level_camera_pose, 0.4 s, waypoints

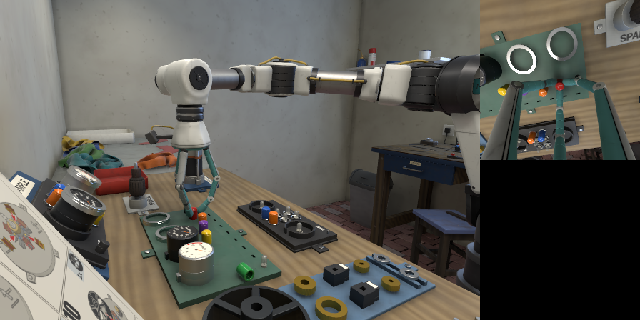R -107 245 627, 0 100 1, 26 -1 97, 15, tips 0 -14 199, 11 7 200, -13 7 199. Camera 1126, 0 20 98, 100 -1 0
R473561407500600501526499597015t500500500i500500500m500500500

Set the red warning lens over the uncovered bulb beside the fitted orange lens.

R474559406500600501526499597000t500505498i493496497m507497497
